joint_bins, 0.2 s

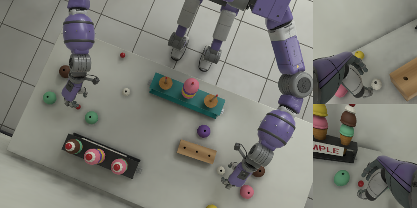R joints 98 63 -81 86 53 -48 66, 619 -369 825, 9 18 -98, 90 -43 0, 36, tips 15 21 124, 24 72 125, 6 72 125, -10 40 66. L joints 88 46 -57 62 69 -49 13, 674 323 806, 0 -17 -98, -100 0 0, 46, tips 15 -16 124, 24 -77 125, 6 -77 125, -10 -40 67. Torso joints 374. Base. Camera 695 16 2256, -12 -5 -99, -37 93 0

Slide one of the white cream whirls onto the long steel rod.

132 123 120 113 127 127 134 96 128 128 128 128 128 128 128 128 128 128 128 128 128 128 128 128 128 128 128 121 128 128 128 128 128 128 128 128 128 128 128 128 128 128 128 128
